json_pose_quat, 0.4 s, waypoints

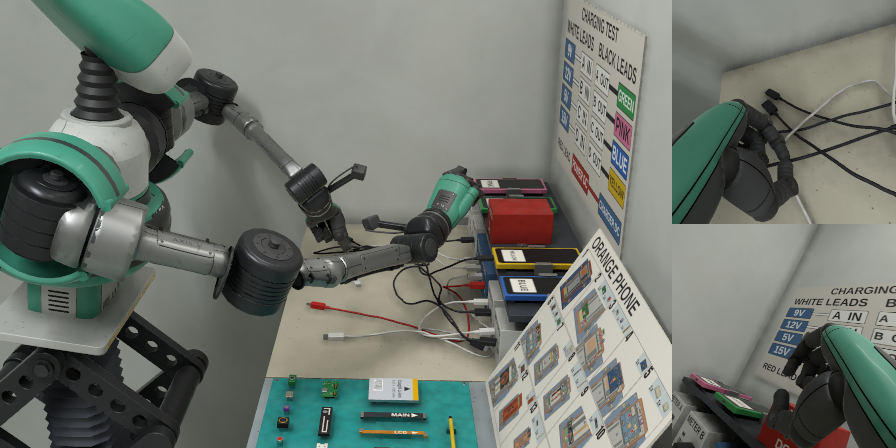R 616 300 187, 39 83 -40, 27 31 91, 7, tips 17 31 106, 18 63 107, 6 43 74, -10 40 66, -21 39 60. L 395 402 35, 38 2 -93, 16 -99 5, 0, tips 18 -38 107, 20 -51 109, 6 -44 65, -10 -42 57, -22 -41 52. Base. Camera 503 -1185 714, -8 93 -36, 100 8 -2
{"right": {"position": [0.616, 0.300, 0.187], "rotation": [0.092, 0.227, 0.804, 0.542], "gripper": 0.007, "thumb": [0.017, 0.031, 0.106], "index": [0.018, 0.063, 0.107], "middle": [0.006, 0.043, 0.074], "ring": [-0.010, 0.040, 0.066], "little": [-0.021, 0.039, 0.060]}, "left": {"position": [0.395, 0.402, 0.035], "rotation": [0.008, 0.978, 0.085, 0.192], "gripper": 0.000, "thumb": [0.018, -0.038, 0.107], "index": [0.020, -0.051, 0.109], "middle": [0.006, -0.044, 0.065], "ring": [-0.010, -0.042, 0.057], "little": [-0.022, -0.041, 0.052]}, "base": [0.000, 0.000, 0.000]}

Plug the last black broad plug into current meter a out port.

{"right": {"position": [0.616, 0.300, 0.188], "index": [0.017, 0.062, 0.108], "middle": [0.006, 0.043, 0.075]}, "left": {"position": [0.391, 0.402, 0.036], "rotation": [0.009, 0.978, 0.083, 0.191], "thumb": [0.018, -0.042, 0.105], "index": [0.020, -0.047, 0.106]}, "base": [0.000, 0.000, -0.001]}
